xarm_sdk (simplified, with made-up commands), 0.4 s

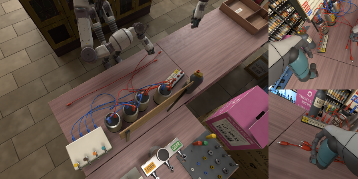R 626 83 71, 8 14 -99, 100 -4 7, 0, tips 26 47 133, 31 65 136, 9 54 80. L 738 385 322, 0 0 -100, -75 66 0, 11, tips 24 -36 133, 26 -80 135, 9 -55 93. Base. Camera 1218 -566 1184, -31 27 -91, 58 81 4
right.set_servo_cartesian([626.4, 82.8, 70.8, 175.8, -8.3, 88.3])
right.set_gripper_position(0)
right.move_thumb(26.1, 46.6, 133.4)
right.move_index(31.0, 64.9, 136.2)
right.move_middle(9.0, 54.3, 80.4)
left.set_servo_cartesian([738.0, 384.8, 322.4, -179.9, 0.1, -131.6])
left.set_gripper_position(76)
left.move_thumb(24.2, -36.2, 133.4)
left.move_index(26.0, -79.8, 135.0)
left.move_middle(8.7, -54.6, 92.9)
base.move(0.0, 0.0, 0.0)

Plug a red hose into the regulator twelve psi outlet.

right.set_servo_cartesian([628.3, 83.4, 75.8, 175.2, -7.2, 89.1])
right.set_gripper_position(2)
right.move_thumb(26.1, 57.6, 127.5)
right.move_index(30.0, 53.9, 129.2)
right.move_middle(9.0, 55.2, 79.1)
left.set_servo_cartesian([738.0, 384.8, 322.6, -179.9, 0.1, -131.6])
left.set_gripper_position(75)
left.move_thumb(24.4, -36.0, 132.9)
left.move_index(25.9, -79.7, 135.0)
left.move_middle(8.0, -54.6, 92.4)
